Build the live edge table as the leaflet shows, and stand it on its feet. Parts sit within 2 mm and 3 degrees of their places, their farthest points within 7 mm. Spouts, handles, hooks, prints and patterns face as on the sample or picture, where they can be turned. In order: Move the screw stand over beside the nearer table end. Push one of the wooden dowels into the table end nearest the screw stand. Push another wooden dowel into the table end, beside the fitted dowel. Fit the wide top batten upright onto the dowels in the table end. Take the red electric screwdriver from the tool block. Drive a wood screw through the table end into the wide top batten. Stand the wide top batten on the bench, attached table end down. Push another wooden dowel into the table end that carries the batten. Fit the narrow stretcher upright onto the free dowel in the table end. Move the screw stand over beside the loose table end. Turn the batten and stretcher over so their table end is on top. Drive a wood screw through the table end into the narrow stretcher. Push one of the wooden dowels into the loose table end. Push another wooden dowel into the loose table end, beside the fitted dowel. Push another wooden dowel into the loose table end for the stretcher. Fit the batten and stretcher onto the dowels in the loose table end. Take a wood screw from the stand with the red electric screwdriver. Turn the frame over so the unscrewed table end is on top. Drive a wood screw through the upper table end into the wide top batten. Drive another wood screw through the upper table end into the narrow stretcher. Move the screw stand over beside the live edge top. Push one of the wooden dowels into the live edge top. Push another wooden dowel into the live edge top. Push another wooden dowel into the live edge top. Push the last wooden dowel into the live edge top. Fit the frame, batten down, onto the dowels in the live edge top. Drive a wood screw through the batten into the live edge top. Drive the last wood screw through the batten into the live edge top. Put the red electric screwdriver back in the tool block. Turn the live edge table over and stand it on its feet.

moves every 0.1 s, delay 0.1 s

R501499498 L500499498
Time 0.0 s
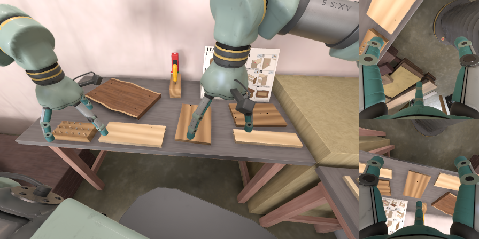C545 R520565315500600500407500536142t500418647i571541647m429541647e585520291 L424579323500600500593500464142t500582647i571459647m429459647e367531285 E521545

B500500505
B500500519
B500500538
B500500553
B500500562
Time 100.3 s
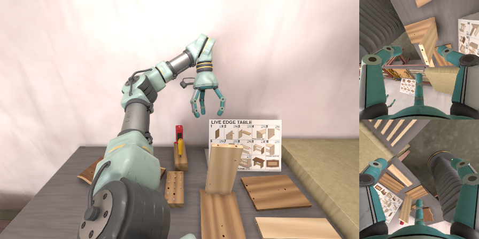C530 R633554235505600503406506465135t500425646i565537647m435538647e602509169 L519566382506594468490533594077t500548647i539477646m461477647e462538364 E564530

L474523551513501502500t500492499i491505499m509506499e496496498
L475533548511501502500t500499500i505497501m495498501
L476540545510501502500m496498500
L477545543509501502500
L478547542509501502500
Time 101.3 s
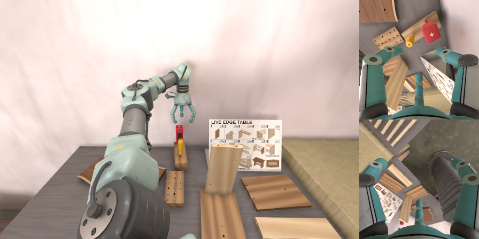C530 R633553235505600503406506465135t500425646i565537647m435538647e602509169 L499601423501600495492505600075t500546647i539477647m461478646e462549365 E564530

L491518516
L495509508503500500500
hold
hold
hold
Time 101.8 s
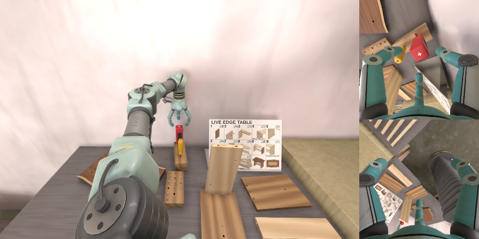C530 R633554234505600503406506465135t500425646i565537647m435538647e602509169 L496609430500600500492500600075t500546647i539477647m461478646e464551366 E564530

hold
hold
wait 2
L500502497
L500508497499501500500
L499518497
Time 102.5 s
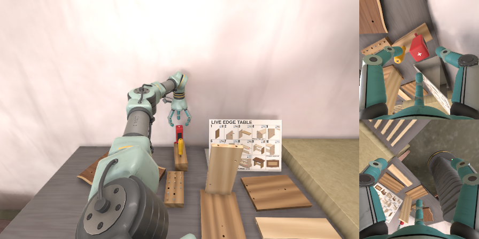C530 R633553235505600503406506465135t500425646i565537647m435538647e602509169 L496610429500600500492500600075t500546647i539477647m461477646e464551366 E564530

L499525498
L500532498
L500536498
L499537498
L499536498
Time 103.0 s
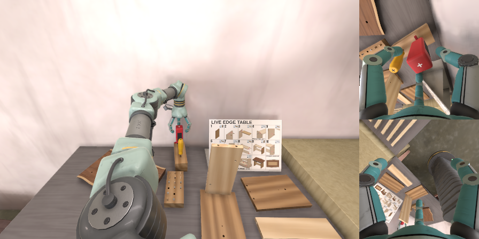C530 R633553235505600503406506465135t500425646i565537647m435538647e602509169 L496624429500600499493501600075t500546647i539477647m461477646e465557366 E564530

L499532498
L499528497
L499520498
L499514498
L500507498
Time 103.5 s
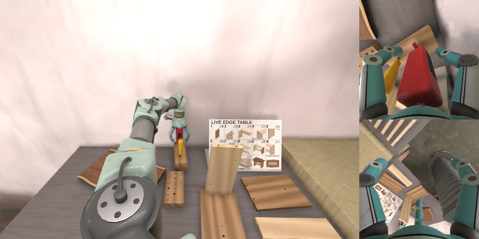C530 R633553234505600503406506465135t500425646i565537647m435538647e602509169 L496638429500600499493501600075t500546647i539477647m461477646e468562367 E564530

L500503497
hold
hold
L499498498
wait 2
Lt500496500i496502500m504502500
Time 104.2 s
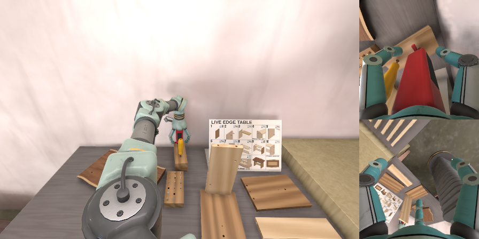C530 R633553235505600503406506465135t500425646i565537647m435538647e602509169 L496639429500600499493501600075t500546647i539477647m461478646e468563367 E564530

Lt500495500i496503500
Lt500495500i496503500m504502500
Lt500495500i495503500m504502500
Lt500495500i495503500m504502500
Lt500495500i495503500m504502500
Lt500495500i495503500m504502500
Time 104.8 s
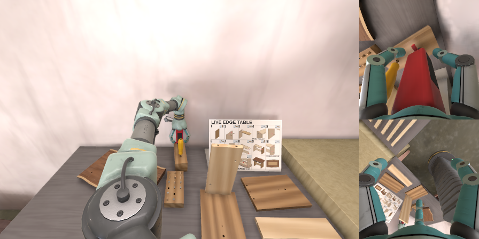C530 R633553235505600503406506465135t500425646i565537647m435538647e602509169 L496639429500600499493501600060t500538647i533481647m466481647e468563367 E564530

Lt500495500i495503500m504503500
Lt500495500i495503500m504503500
Lt500495500i495503500m504503500
Lt500495500i495503500m504502500
Lt500495500i499500499m501500500
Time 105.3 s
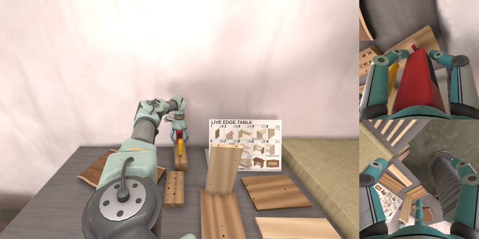C530 R633553235505600503406506465135t500425646i565537647m435538647e602509169 L496639429500600499493501600047t500530647i527485647m471484647e468563367 E564530

Lt500499500i497501499m502500500
Lt500486494i480511491m519511492
Lt500473486i464521477m535520479
Lt500464478i456525464m544525466
Lt500466479i457524465m543524467
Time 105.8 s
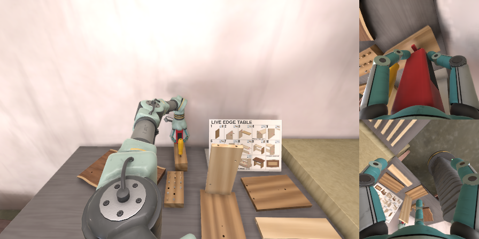C530 R633553234505600503406506465135t500425646i565537647m435538647e602509169 L496640429500600500493500600040t500526645i524487646m473486646e468563366 E564530

Lt500466480i457523466m543523468
hold
Lt500467481
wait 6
L500495497
L500492496
L500487496
L500483497
L499479497
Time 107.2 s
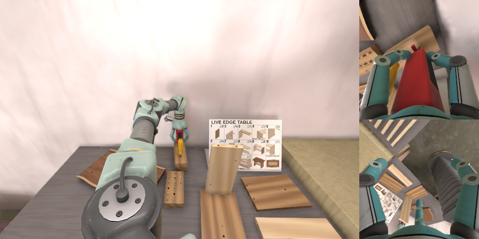C530 R633553234505600503406506465135t500425646i565537647m435538647e602509168 L496638429500600500493500600040t500526645i525487646m474486646e467562366 E564530

L499476497
L499473497i457522467m543522468
L499472497
L499471497
L499471497
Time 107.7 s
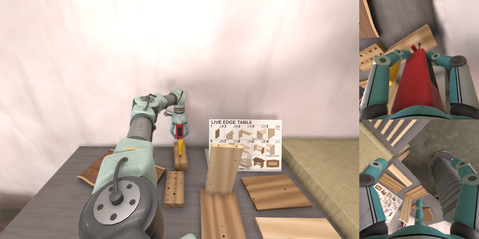C530 R633553234505600503406506465135t500425646i565537647m435538647e602509169 L496626429500600500493500600040t500526645i525487646m474486646e464557366 E564530

L499472497
L499475498
L500479498
L500483498
hold
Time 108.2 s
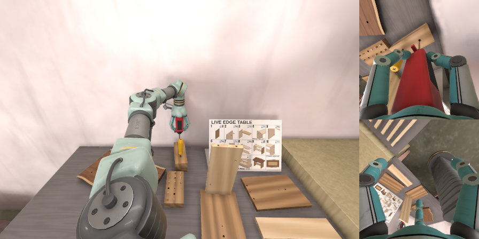C530 R633553234505600503406506465135t500425646i565537647m435538647e602509169 L496616429500600500493500600040t500525645i525487646m474486646e464554366 E564530

Li456522467m544521468
L499496497
hold
hold
hold
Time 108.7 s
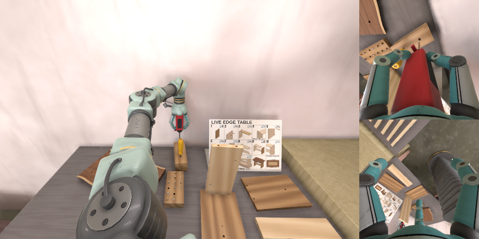C530 R633553234505600503406506465135t500425646i565537647m435538647e602509169 L496615429500600499493501600040t500525645i525487646m474486646e464554366 E564530

B501499505
B503497513
B506495522
B508493530
B511491539
B513489548
